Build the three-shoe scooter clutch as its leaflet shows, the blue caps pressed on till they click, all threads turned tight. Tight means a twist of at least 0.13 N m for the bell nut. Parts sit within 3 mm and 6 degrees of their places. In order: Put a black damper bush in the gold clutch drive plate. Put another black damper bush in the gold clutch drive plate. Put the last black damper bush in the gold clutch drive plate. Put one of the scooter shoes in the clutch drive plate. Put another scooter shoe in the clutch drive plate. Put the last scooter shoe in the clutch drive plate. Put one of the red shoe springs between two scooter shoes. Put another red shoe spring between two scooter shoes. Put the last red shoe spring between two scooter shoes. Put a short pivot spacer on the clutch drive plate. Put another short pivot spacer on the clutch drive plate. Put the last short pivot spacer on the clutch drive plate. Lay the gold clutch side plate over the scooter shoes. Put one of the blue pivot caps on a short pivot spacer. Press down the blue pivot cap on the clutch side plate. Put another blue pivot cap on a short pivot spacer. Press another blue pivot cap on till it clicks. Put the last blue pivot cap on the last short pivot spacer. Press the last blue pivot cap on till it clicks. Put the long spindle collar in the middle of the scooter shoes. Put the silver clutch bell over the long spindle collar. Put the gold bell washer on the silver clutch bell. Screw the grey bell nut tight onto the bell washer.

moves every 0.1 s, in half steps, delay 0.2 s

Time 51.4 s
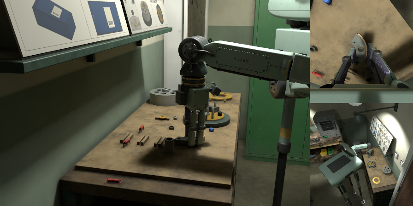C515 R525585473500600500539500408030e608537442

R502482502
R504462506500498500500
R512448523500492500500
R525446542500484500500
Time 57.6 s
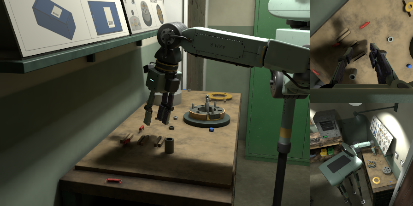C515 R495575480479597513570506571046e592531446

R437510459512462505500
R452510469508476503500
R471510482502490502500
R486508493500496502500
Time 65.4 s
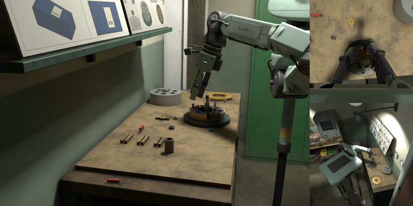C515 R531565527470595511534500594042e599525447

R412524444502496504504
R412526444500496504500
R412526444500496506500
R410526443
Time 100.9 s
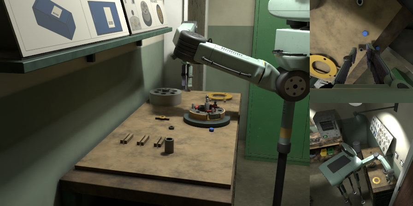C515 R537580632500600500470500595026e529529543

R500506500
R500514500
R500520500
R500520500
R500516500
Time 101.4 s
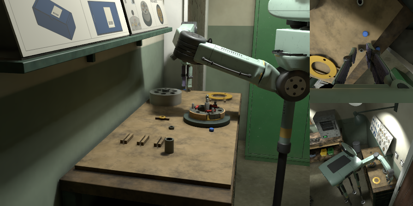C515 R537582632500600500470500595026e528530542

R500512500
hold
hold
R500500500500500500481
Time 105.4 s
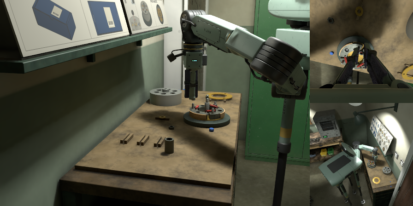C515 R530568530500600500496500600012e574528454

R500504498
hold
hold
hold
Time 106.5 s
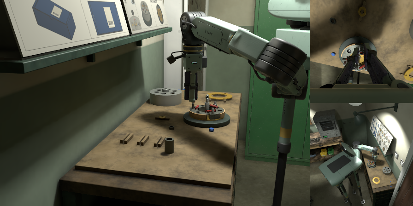C515 R530570529500600500496500600012e575529453

R500520500
R500518500
R500514500
hold
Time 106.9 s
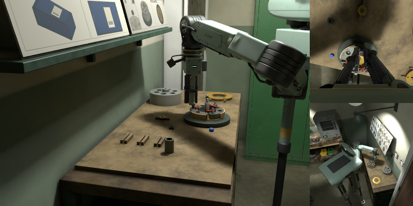C515 R530573529500600500496500600012e574531453

hold
hold
R500500500500500500510
R500500500500500500507
hold
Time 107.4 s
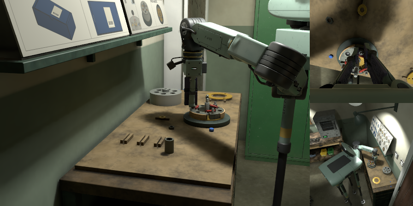C515 R530574529500600500496500600012e575531453

hold
hold
hold
R500484506500498500500
R501470516500496500500
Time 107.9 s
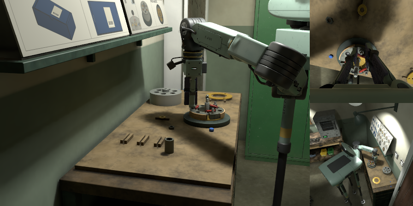C515 R530574529500600500496500600019e575531453

R501466538498492502500
R502472560496484504500
R502486584496478506500e450448557
R503500600496474506503e425470567
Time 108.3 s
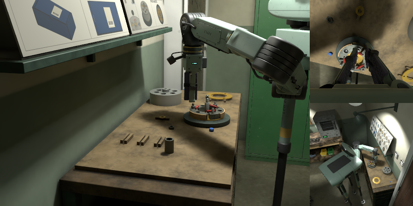C515 R530569534499600499492501600019e571524458

R500508608495472508500e406492580
R496510608495472508500e410494588
R492510606497472508500e417496594
R490510608497472508500e425496601
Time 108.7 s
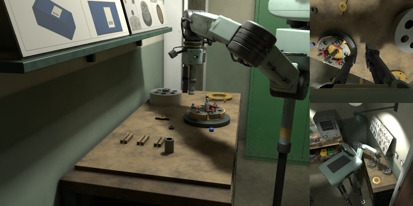C515 R530568555495600494473504596022e553519474

R486510607497474508500e428504607
R482512607497474508500e436508612
R479512605497474510500e452500611
R477512603497474510503e466494610
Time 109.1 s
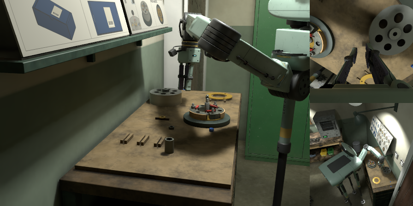C515 R528571578491599490455505589022e538519497

R473510602499476510500e464516610
R469514604499476510500e468524610
R465518600499478508500
R463518596499478510500
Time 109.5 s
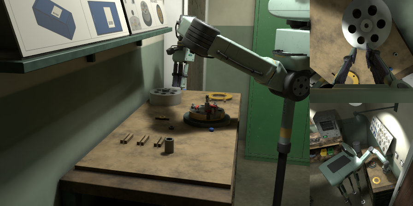C515 R523573599487598485439504579025e531521521

R460520581499482508500
R459522565502488506500
R465522542502494504500
R501506490498502498500 B500499500
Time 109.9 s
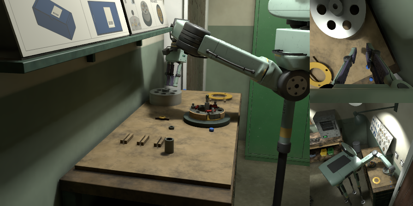C515 R516576617484597482427501569025e531523540

hold
hold
hold
hold
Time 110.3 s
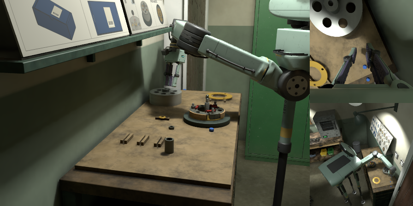C515 R516576617484597482428502569025e531522538

R502504498500500500500 B500500500
R508504497
R512504495
R512502497
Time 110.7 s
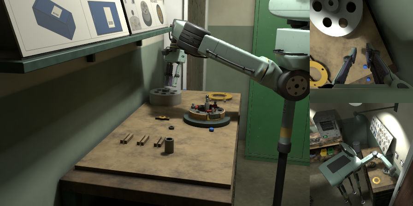C515 R517577617484597482428501569025e531522538

R508500499
hold
hold
hold
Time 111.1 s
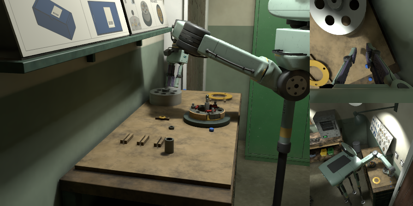C515 R519577616484597482428501569025e531522537

R496498504498504504500
R489498511495510508500
R479502519491520513500
R472508524487528517500
R470510526487528517500
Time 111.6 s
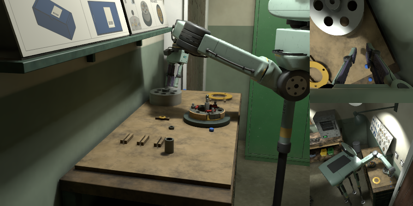C515 R517577618480596480431501573025e532521540

R476510522491522515500
R485510515495514510500
R491508507498506506500
R496506502500502502500
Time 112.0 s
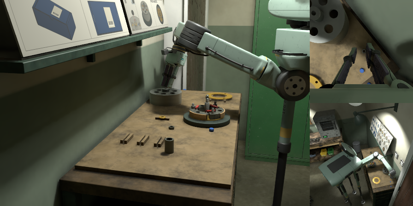C515 R512579623466591477445500584025e533521546

R500506500
hold
hold
hold
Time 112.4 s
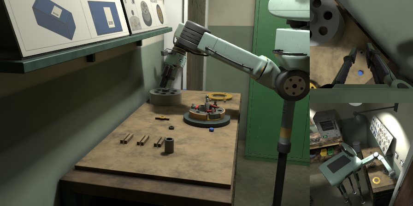C515 R511580623464591478447500585025e533521547

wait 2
R500506500
R500512502
R500516502
R500516502
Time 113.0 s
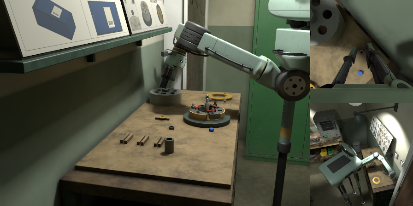C515 R511582623464591478447500585025e532522547

R500514500
R500510500
R500506500
hold
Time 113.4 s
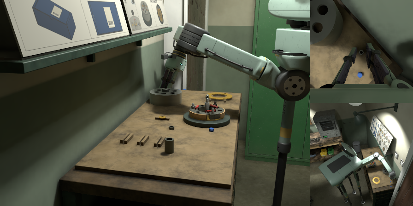C515 R511584623464591478447500585025e532523547

hold
R500504500500500500481
hold
hold
R500502498498500498500
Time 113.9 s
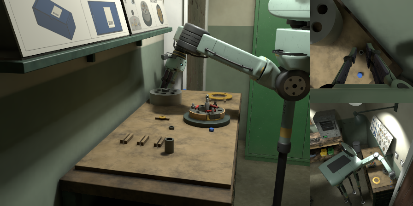C515 R511584624464591478446499584021e532523547

hold
hold
hold
hold
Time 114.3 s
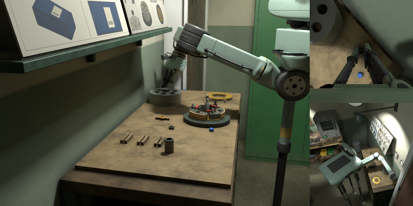C515 R511584623464591478446500584012e532523547

R512492495
R527482486500502500500
R541472465500510498500
R550468443500518494500
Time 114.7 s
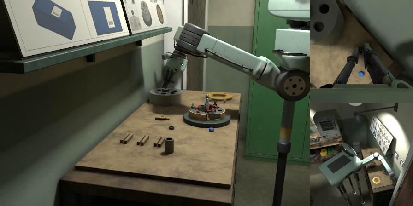C515 R514583622464591478447500585012e532522545

R556470422501530490500
R555476410499538488500
R553480402499542488500e507500378
R549480401499542488500e511514378
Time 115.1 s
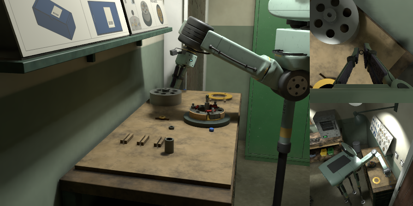C515 R525577607465593486465501594012e533517527

R547480399499544488500e517522373
R545480397499546488500e523532371
R544480395501548490500e531546370
R540482395501550492500e537562370
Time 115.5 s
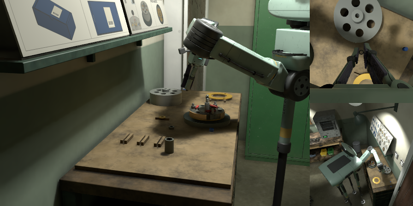C515 R536572584470595498501502600012e536521500

R536480394502550494500e559556370
R534480394502550494500e584546368
R530480394502554496500e606546367
R524480391504558498500e623558372
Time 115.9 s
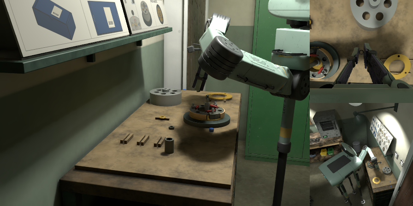C515 R543568565474596509531500595012e548532473

R520478391506558500500e628572391
R516476389506558504500e639574404
R510476388508560507500e639570428
R502476392507560509500e632560447
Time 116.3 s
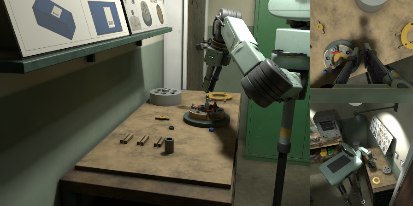C515 R547564542479595523567497574012e575546449

R498480392509558509500e627550463
R495490401509552509500e606536477
R495510423507540509500e585532488
R497530454504526506500e561524494
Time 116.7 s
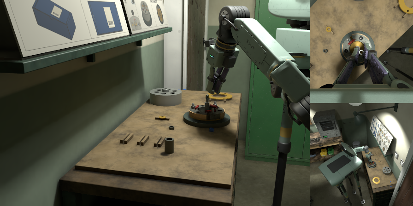C515 R547560520486592537591498541012e601557440

R498538478e544512497
R499534490500504502500e530508500
R500522498e514506501
R500510500
